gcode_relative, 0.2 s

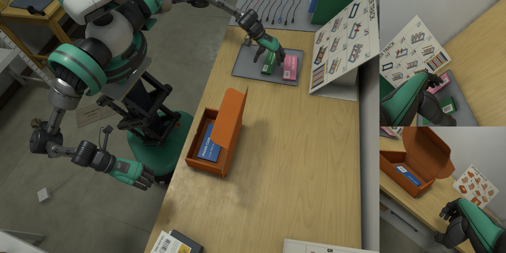R 396 -393 140, 9 2 -100, 96 26 9, 36, tips 15 21 124, 22 73 125, 4 73 125, -13 73 122, -28 75 109. L 600 316 102, -1 0 -100, -98 -20 1, 91, tips 15 6 124, 21 -100 126, 4 -100 125, -12 -100 122, -28 -98 106. Base. Camera 765 -485 889, -36 38 -85, 87 47 -15

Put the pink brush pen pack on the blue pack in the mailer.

T1 G91 G1 X0.0 Y0.0 Z0.0 A0.0 B0.0 C0.0 S36.4
T2 G91 G1 X33.8 Y32.7 Z-9.2 A0.0 B0.0 C0.0 S91.1
